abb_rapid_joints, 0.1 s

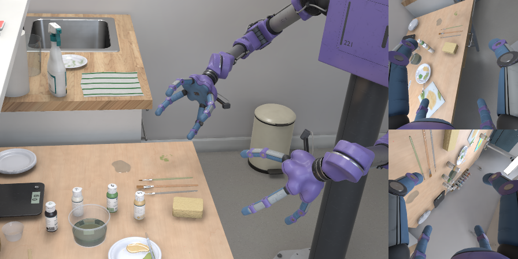R joints -18 49 120 37 -29 41, 612 -347 211, 90 24 -37, 41 -17 90, 175, tips 0 -98 180, 96 0 180, 0 96 180, -96 0 180. L joints 45 7 62 99 -126 68, 729 132 228, 6 -74 -67, -97 -20 13, 195, tips 0 110 179, 110 0 179, 0 -110 179, -110 0 179. Camera 1749 825 1060, -63 -61 -48, -72 69 7
T_ROB_R: MoveAbsJ [-18.1,49.1,120.2,36.8,-29.2,40.7], vmax, fine, tool0;
T_ROB_R: g_MoveTo 174.5;
T_ROB_R: Set_thumb [0.0,-98.0,179.7];
T_ROB_R: Set_index [96.3,0.0,179.6];
T_ROB_R: Set_middle [0.0,96.2,179.5];
T_ROB_R: Set_ring [-96.3,0.0,179.5];
T_ROB_L: MoveAbsJ [44.9,7.1,62.4,98.8,-125.7,68.5], vmax, fine, tool0;
T_ROB_L: g_MoveTo 195.4;
T_ROB_L: Set_thumb [0.0,109.8,178.8];
T_ROB_L: Set_index [109.9,0.1,178.8];
T_ROB_L: Set_middle [0.1,-109.9,178.8];
T_ROB_L: Set_ring [-109.9,0.0,178.8];

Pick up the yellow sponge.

T_ROB_R: MoveAbsJ [-11.5,37.9,119.7,45.1,-43.1,35.1], vmax, fine, tool0;
T_ROB_R: g_MoveTo 179.2;
T_ROB_R: Set_thumb [0.0,-98.9,178.7];
T_ROB_R: Set_index [100.1,0.0,179.4];
T_ROB_R: Set_middle [0.0,99.8,179.3];
T_ROB_R: Set_ring [-100.1,0.0,179.4];
T_ROB_L: MoveAbsJ [44.9,7.1,62.4,98.8,-125.7,68.4], vmax, fine, tool0;
